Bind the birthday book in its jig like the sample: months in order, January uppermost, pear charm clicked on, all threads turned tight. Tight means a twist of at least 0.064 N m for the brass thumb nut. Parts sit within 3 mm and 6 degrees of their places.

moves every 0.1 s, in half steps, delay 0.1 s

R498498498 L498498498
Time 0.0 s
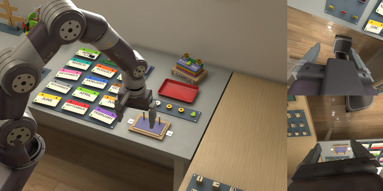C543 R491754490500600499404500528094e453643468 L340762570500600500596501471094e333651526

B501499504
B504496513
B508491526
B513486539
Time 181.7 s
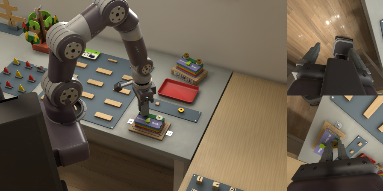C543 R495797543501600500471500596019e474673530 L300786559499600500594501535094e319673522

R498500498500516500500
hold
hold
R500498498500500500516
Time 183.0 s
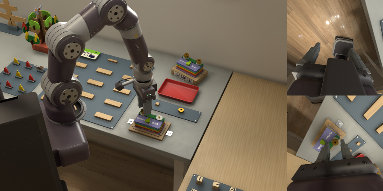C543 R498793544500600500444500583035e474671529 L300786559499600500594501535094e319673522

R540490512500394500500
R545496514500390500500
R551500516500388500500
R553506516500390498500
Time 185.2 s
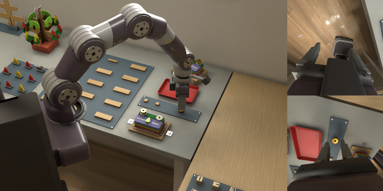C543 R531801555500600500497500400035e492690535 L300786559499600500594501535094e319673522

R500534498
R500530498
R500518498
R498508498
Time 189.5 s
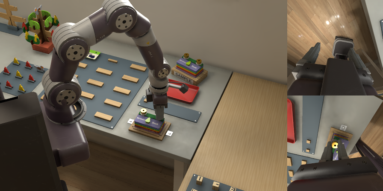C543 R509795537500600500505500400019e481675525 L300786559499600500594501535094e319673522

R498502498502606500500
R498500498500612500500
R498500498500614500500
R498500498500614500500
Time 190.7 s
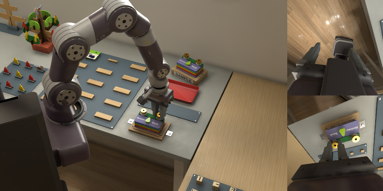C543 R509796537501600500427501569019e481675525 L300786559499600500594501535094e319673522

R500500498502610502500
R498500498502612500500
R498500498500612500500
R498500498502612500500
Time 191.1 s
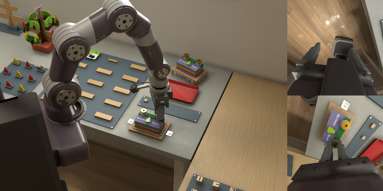C543 R510796537501600500499500600019e481675525 L300786559499600500594501535094e319673522

R498500498502612500500
R498500498502612500500
R498500498502612500500
R498500498502612500500
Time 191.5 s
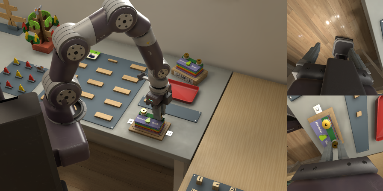C543 R509796537500600500578500562019e481675525 L300786559499600500594501535094e319673522

R498500498502612500500
R498500498502610500500
R498500498502612500500
R498500498502612500500
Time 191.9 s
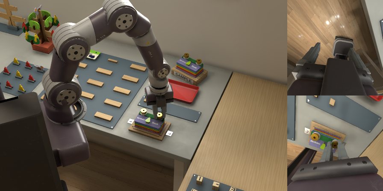C543 R509796537500600500600500497019e481675525 L300786559499600500594501535094e319673522

R498500498502612502500
R498500498500606502500
R498500498500576500500
R498500498500542500500
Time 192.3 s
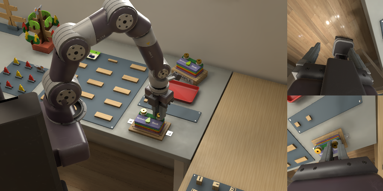C543 R509796537500600500570500428019e481675525 L300786559499600500594501535094e319673522

R498500498500518500500
hold
hold
R498500498500494500510
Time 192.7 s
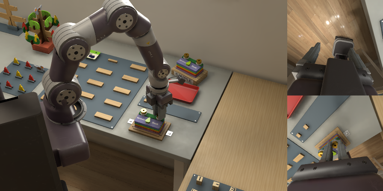C543 R509796537500600500560500420019e481675525 L300786559499600500594501535094e319673522

R498500498500480500500
R500500498500444500500
R500498498500408500500
R500498498500390500500
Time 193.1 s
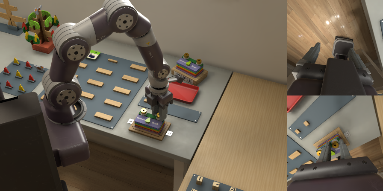C543 R509796537500600500579500439029e481676525 L300786559499600500594501535094e319673522

R500498498500388500500
R498498498500386500500
R498498500500386500500
R500498500500386500500
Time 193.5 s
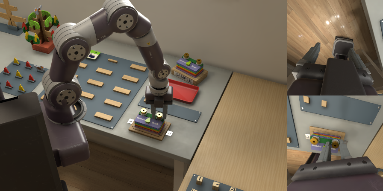C543 R509796537500600500597500526029e481676525 L300786559499600500594501535094e319673522

R500498498500386500500
R500498498500386500500
R498498498500386500500
R498498498500386498500
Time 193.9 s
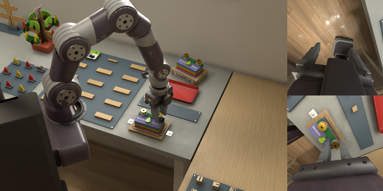C543 R509796537500600500555500583029e481676525 L300786559499600500594501535094e319673522

R498498498500386498500
R500498498500386500500
R500498498498386500500
R500498498498388500500
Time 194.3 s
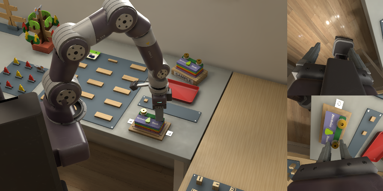C543 R509796537500600500476500597029e481675525 L300786559499600500594501535094e319673522

R498498498500386500500
R498498498500386500500
R500498498500386500500
R500500498500386500500
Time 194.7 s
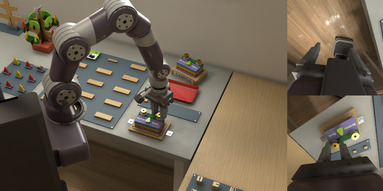C543 R509796537500600500412500548029e481675525 L300786559499600500594501535094e319673522

R500500498500386498500
R498498498500386498500
R498498500500386500500
R498498500498388500500
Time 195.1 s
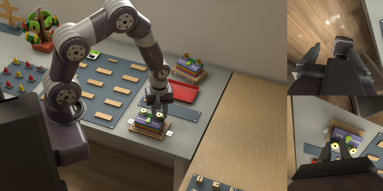C543 R509796537500600500409500459029e481676525 L300786559499600500594501535094e319673522

R500498498500386498500
R500498498500386498500
R498498498500394500500
R498498498500422500500
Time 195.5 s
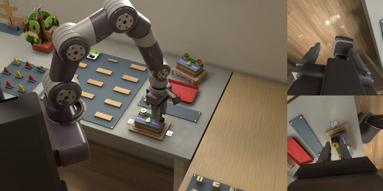C543 R509796537500600500467500406029e481676525 L300786559499600500594501535094e319673522

R498498498500456500486
hold
hold
R500498498500510500500
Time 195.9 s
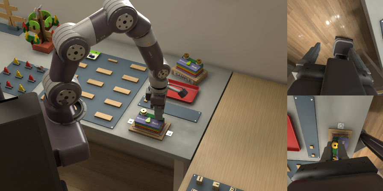C543 R509796537500600500486500401020e481676525 L300786559499600500594501535094e319673522

R500498498500524500495
R500498498500558500504
R500498498500594500500
R498498498500612500500
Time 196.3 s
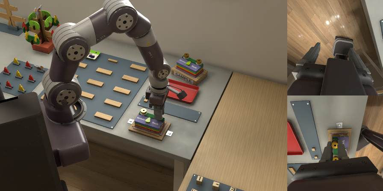C543 R509796537500600500457500410019e481676525 L300786559499600500594501535094e319673522

R498498498500614500500
R498498498502614500500
R498498498502614500500
R498498498500614500500
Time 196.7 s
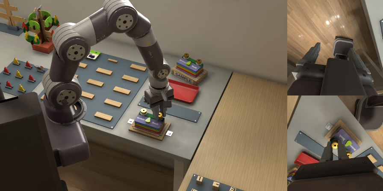C543 R509796537500600500404500471019e481675525 L300786559499600500594501535094e319673522

R498500498500614502500
R498500498502616502500
R498498498502616500500
R498498498502616500500
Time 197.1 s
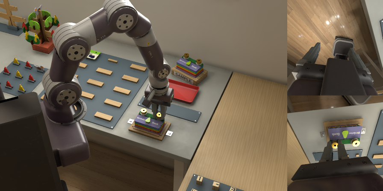C543 R510796537500600500414500551019e481675525 L300786559499600500594501535094e319673522

R498500498500614500500
R498500498500614500500
R498498498502616500500
R498498498502614500500
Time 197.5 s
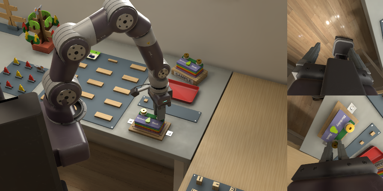C543 R510796537500600499480501598019e481676525 L300786559499600500594501535094e319673522

R498498498502614500500
R498500498502614500500
R498500498502616500500
R498498498502614500500
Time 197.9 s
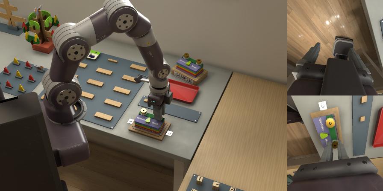C543 R510796537500600499559500581019e481676525 L300786559499600500594501535094e319673522

R498498498502614500500
R498498500502614500500
R498500500500616500500
R498500500500616500500
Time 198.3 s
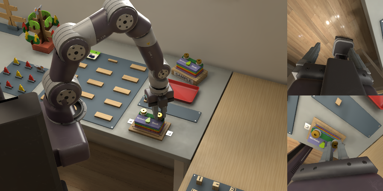C543 R509796537500600500599500511019e481676525 L300786559499600500594501535094e319673522

R498498498502614500500
R498498498502616500500
R498498498500608500500
R500500498500568500500
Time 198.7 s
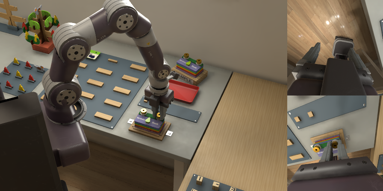C543 R509796537500600500575500434019e482676525 L300786559499600500594501535094e319673522

hold
hold
hold
R498498498500494500510
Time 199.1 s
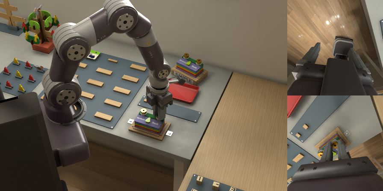C543 R509796537499600500560500420019e482676525 L300786559499600500594501535094e319673522

R498498498500482500500
R500498498500446498500
R500498500502410498500
R500498500500390500500
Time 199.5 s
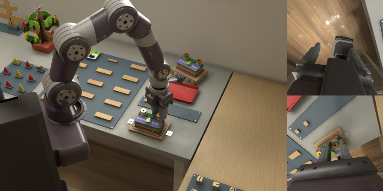C543 R509796537500600500579500439029e481676525 L300786559499600500594501535094e319673522

R500498498500386500500
R500498498500386500500
R498498498500386500500
R498498498500386500500
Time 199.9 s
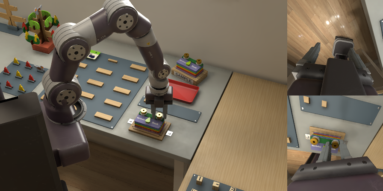C543 R509796537500600500599500516029e481676525 L300786559499600500594501535094e319673522

R498498498500386500500
R500498498500386500500
R500498498500386498500
R500500498500386498500
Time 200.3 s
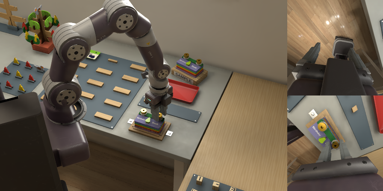C543 R509796537500600500555500584029e481676525 L300786559499600500594501535094e319673522

R498500498500386500500
R498498498498386500500
R500498498498386500500
R500498498500386500500
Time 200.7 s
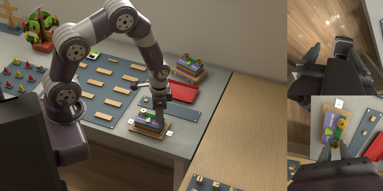C543 R509796537500600500476500597029e481676525 L300786559499600500594501535094e319673522

R498498498500386500500
R498498498500386500500
R498498498500386498500
R500498498500388498500
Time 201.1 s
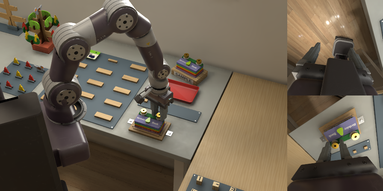C543 R509796537500600500412500548029e481676525 L300786559499600500594501535094e319673522

R500498498498386500500
R500498500498386500500
R498498500500386500500
R498498498500386500500
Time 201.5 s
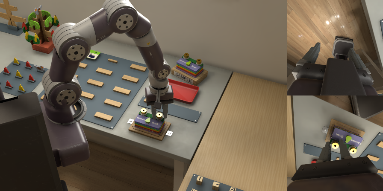C543 R510796537500600500405500469029e481676525 L300786559499600500594501535094e319673522

R498498496500386500500
R498498498500386498500
R498500498500392498500
R500500498500424500500
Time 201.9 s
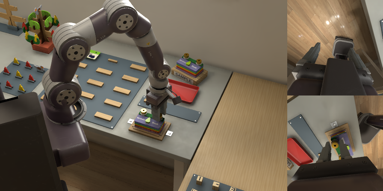C543 R509796537500600500458500409029e481676525 L300786559499600500594501535094e319673522

R500498498500458500486
R500498498500484500500
R498498498500498500500
R498498498500510500500
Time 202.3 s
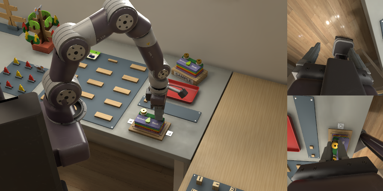C543 R509796537500600500486500401020e481676525 L300786559499600500594501535094e319673522

R498498498500524500494
R498498498502558500500
R498498498502592500500
R498498498500612500500
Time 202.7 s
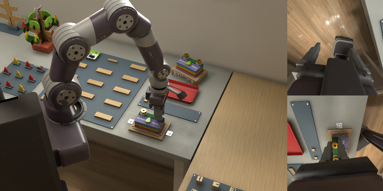C543 R509796537500600500457500410019e481676525 L300786559499600500594501535094e319673522

R498498498500616500500
R498498498500616502500
R500498498502614500500
R498498498502614500500
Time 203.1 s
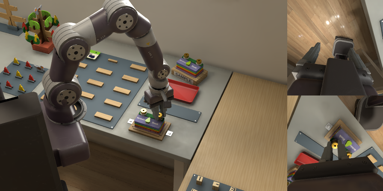C543 R509796537500600500402500481019e481676525 L300786559499600500594501535094e319673522

R498498498502614500500
R498498498500614502500
R498498498500614502500
R498498498500616500500
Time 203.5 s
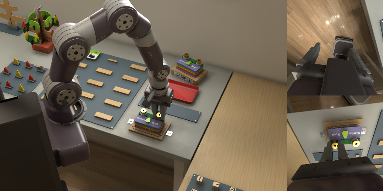C543 R509796537500600500414500551019e481676525 L300786559499600500594501535094e319673522

R498498498502616500500
R498498498502616500500
R498498498502614500500
R498498498500614500500
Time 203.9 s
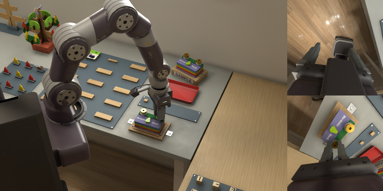C543 R509796537500600500480500598019e481676525 L300786559499600500594501535094e319673522

R498498498500616500500
R498498498500616500500
R498498498502614500500
R498498498502614500500
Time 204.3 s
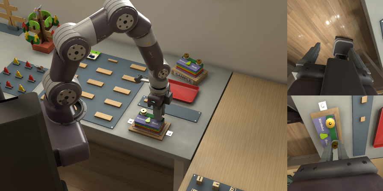C543 R509796537500600500567500574019e482676525 L300786559499600500594501535094e319673522

R498498498502614500500
R498498498500614500500
R498498498500616500500
R498498500500614500500
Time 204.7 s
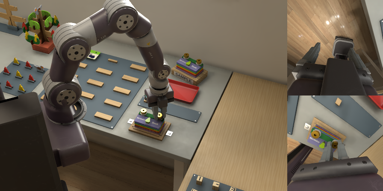C543 R509796537500600500600500501019e482676525 L300786559499600500594501535094e319673522

R498498498500616500500
R498498498500614500500
R500498498502608500500
R498498498500570500500
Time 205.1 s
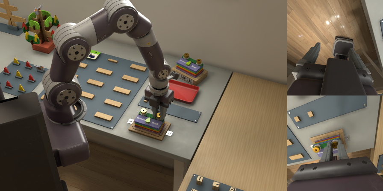C543 R509796537499600500575500434019e482676525 L300786559499600500594501535094e319673522

hold
R498498498500504498500
hold
hold
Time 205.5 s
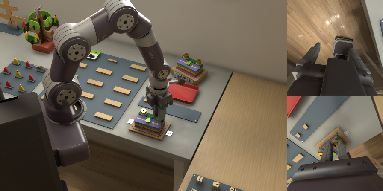C543 R509796537500600500560500420019e482676525 L300786559499600500594501535094e319673522

R500498498500494500510
R500498498500482500500
R500498498500446500500
R498498498500408500500
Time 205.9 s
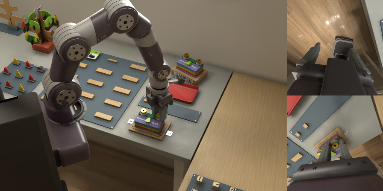C543 R509796537500600500568500426029e482676525 L300786559499600500594501535094e319673522

R498498498500390500500
R500498500500388500500
R500498500500386500500
R498498498500386498500
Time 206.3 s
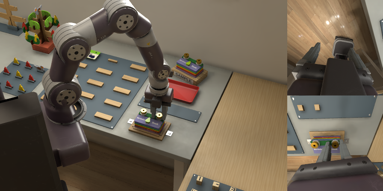C543 R509796537500600500600500496029e482676525 L300786559499600500594501535094e319673522

R498498498500386498500
R500498498500386500500
R500498498500386500500
R500498498500386500500
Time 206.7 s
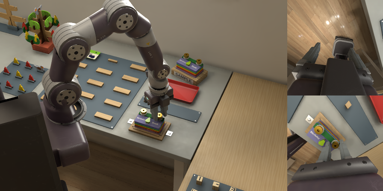C543 R509796537500600500571500570029e482676525 L300786559499600500594501535094e319673522

R498498498498386500500
R498498498498386500500
R498500498500386500500
R500500498500386500500
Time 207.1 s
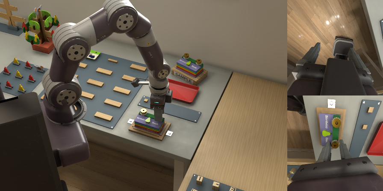C543 R509796537500600500497500600029e482676525 L300786559499600500594501535094e319673522

R500498498500386500500
R500498498500386498500
R498498498500386498500
R498498498500388500500
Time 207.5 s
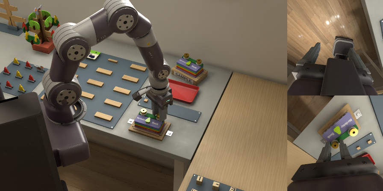C543 R509797537500600500424500565029e481676525 L300786559499600500594501535094e319673522

R498498498498386500500
R500498498498386500500
R500498498500386500500
R500498498500388500500
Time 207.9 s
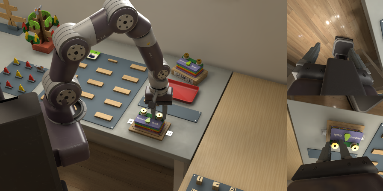C543 R509796537500600500401500489029e482676525 L300786559499600500594501535094e319673522

R498498498500386498500
R498498500500386498500
R498498498500386500500
R500498498500392500500
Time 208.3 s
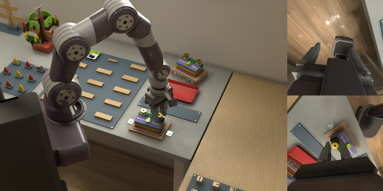C543 R509796537500600500441500419029e482676525 L300786559499600500594501535094e319673522

R500498498500422500500
R498498498500458500486
R498498498500484500500
R498498498500498500500
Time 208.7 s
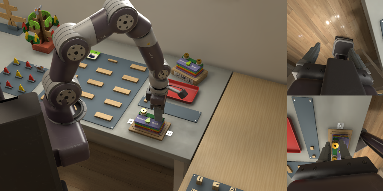C543 R509796537500600500485500401020e482676525 L300786559499600500594501535094e319673522

R498498498500510500500
R498498498500524500500
R498500498500558500494
R498500498500594500500
